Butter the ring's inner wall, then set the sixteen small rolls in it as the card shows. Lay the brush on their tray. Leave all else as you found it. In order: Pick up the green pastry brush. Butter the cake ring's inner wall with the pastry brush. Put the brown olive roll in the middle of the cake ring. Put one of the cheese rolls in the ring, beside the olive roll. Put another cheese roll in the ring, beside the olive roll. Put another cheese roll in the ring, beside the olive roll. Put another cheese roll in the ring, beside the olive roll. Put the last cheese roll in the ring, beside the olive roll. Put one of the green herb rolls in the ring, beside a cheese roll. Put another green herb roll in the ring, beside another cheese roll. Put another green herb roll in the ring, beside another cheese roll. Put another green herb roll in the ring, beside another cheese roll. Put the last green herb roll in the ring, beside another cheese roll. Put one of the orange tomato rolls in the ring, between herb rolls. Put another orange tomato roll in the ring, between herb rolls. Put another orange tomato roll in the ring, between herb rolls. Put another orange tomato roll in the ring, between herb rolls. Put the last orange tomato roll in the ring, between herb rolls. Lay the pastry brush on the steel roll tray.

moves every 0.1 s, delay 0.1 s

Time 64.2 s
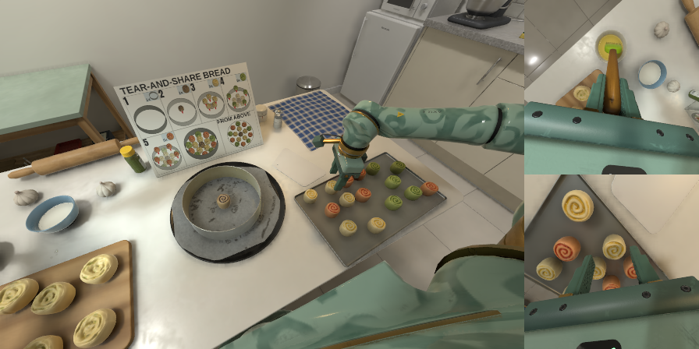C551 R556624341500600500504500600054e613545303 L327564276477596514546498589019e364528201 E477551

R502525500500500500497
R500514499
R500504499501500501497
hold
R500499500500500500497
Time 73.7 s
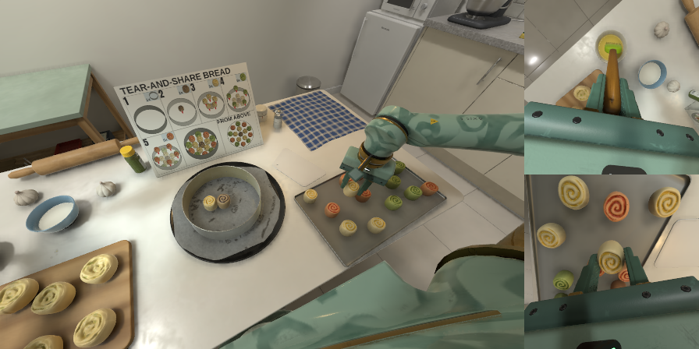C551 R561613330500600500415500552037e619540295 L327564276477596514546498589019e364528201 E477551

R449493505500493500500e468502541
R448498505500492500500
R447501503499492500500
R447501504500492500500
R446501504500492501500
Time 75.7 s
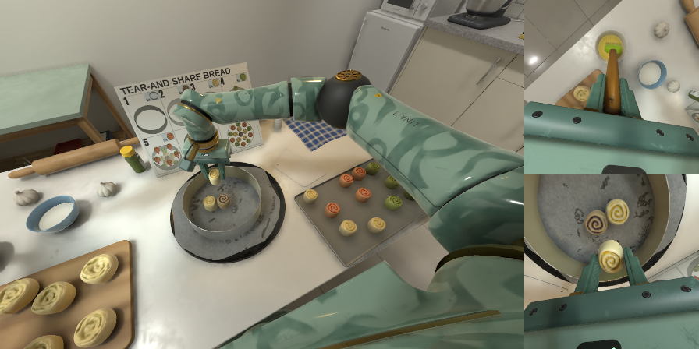C551 R464613340500600500400500505035e534545329 L327565276477596514546498589019e364528201 E477551

hold
hold
R499508501500499500500
R498517502
R497523503
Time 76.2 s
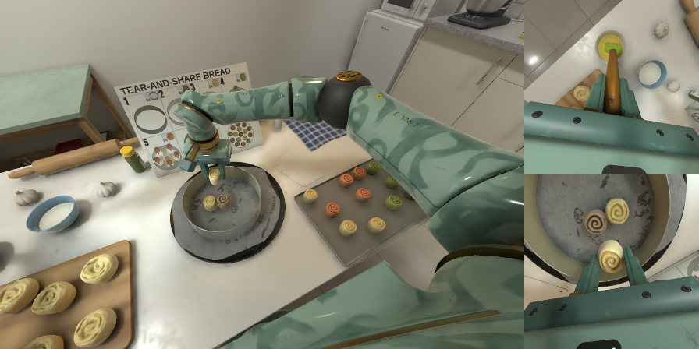C551 R464615340500600500400500505035e534546329 L327565276477596514546498589019e364528201 E477551

R498525504
R500525501
R502523497
R502519497
R501516498
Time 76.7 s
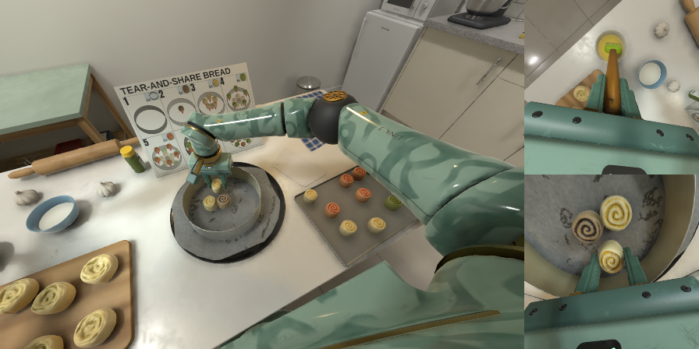C551 R463629341500600500400500504035e531555326 L327565276477596514546498589019e364528201 E477551

R500511499
R500507500500500500510
hold
hold
hold
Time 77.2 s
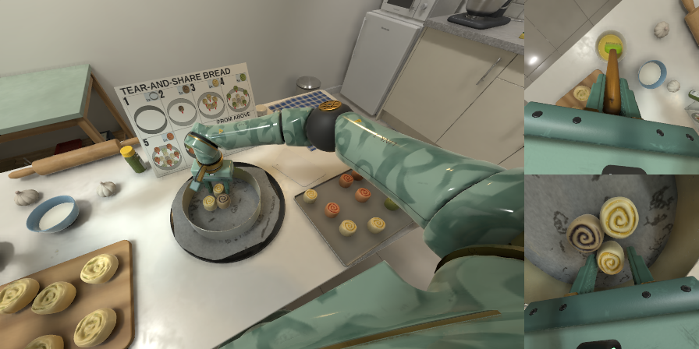C551 R463634341500600500400500504045e530557325 L327565276477596514546498589019e364528201 E477551

R501496499
R501481499
R502464499
R508457497
R517460495499501500500e522480509
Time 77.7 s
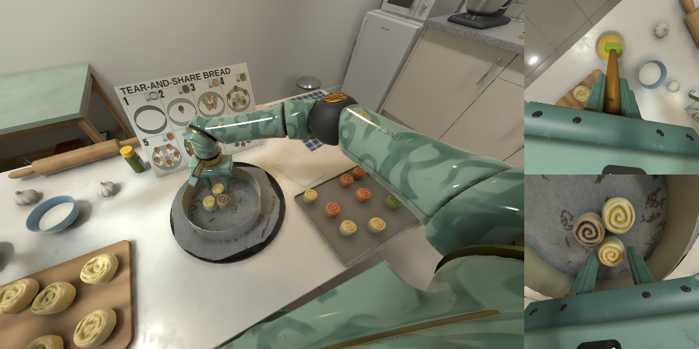C551 R464623340500600500400500504045e534549328 L327565276477596514546498589019e364528201 E477551

R530473490498503500500
R541488486497504500503
R548498484497504500500
R551502483497504501500
R552503482497504500500
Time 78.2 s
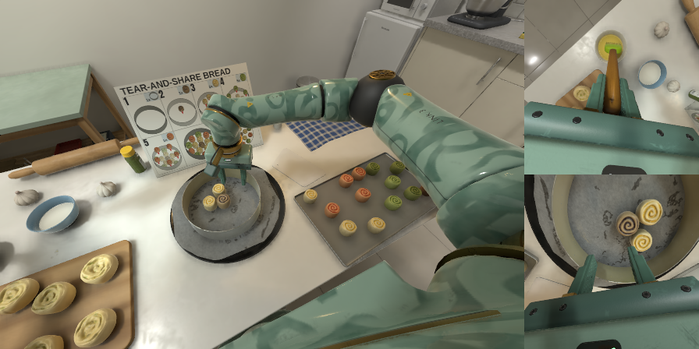C551 R483614334499600497400499510048e558546331 L327565276477596514546498589019e364528201 E477551

R552503482497504500500
R552504482497504500500
R552504482496504500500
R552504482496504500503
R552504482497504499500
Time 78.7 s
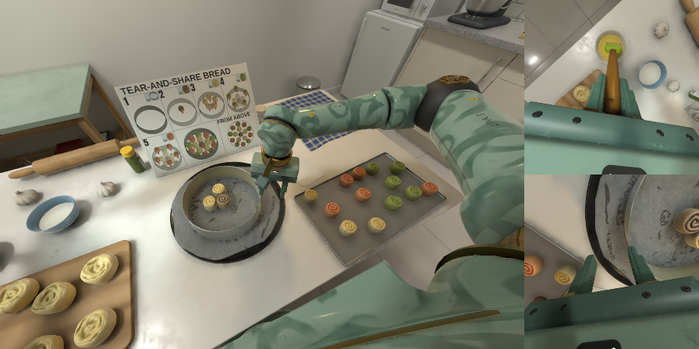C551 R510616324496600492402498517049e586546324 L327565276477596514546498589019e364528201 E477551

R552504481497504499500
R552504482497504500500
R552504482497504500500
R552504482496504500500
R551504482497504499500
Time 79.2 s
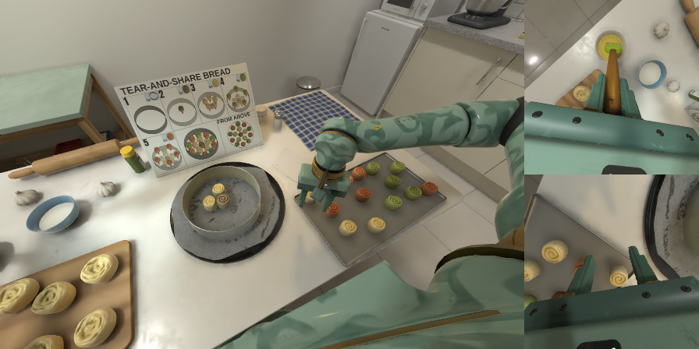C551 R538618314495599488403498525051e611543305 L327565276477596514546498589019e364528201 E477551

R548504483497503499503
R540503486497503500500
R530502490
R517501494499501499500
hold
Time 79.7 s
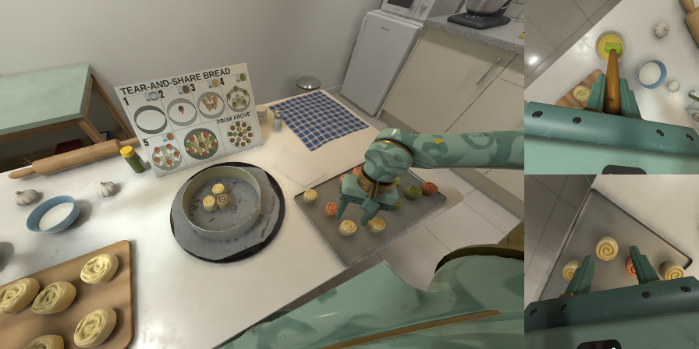C551 R559620307494598484405499530054e623539287 L327565276477596514546498589019e364528201 E477551

hold
hold
R499516499
R498531498500501500497
R498532499
